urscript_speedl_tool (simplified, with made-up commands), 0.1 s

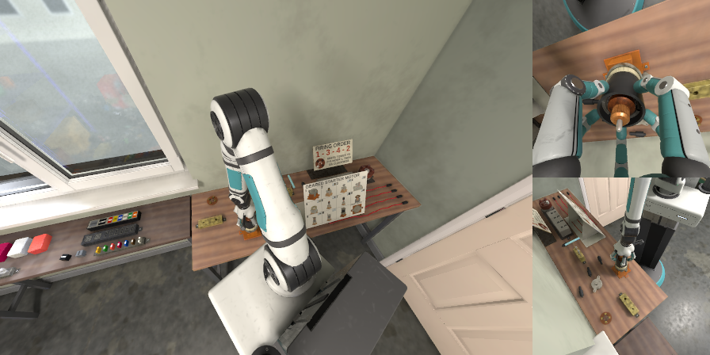R -89 841 440, 8 99 10, -58 -3 81, 69, tips 0 -43 146, 40 -13 146, 25 34 146, -25 35 146, -41 -13 146. Base. Camera 1008, 0 76 64, 100 0 0

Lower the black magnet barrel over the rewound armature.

speedl(in_tool([-0.006, 0.004, -0.053, 0.00, 0.00, 0.00]), a=5)
rq_move(118)
set_thumb([0.000, -0.017, 0.000])
set_index([0.024, -0.002, -0.002])
set_middle([0.016, 0.021, -0.001])
set_ring([-0.011, 0.016, -0.001])
set_little([-0.021, -0.010, 0.000])
set_base([0.000, 0.000, 0.00])
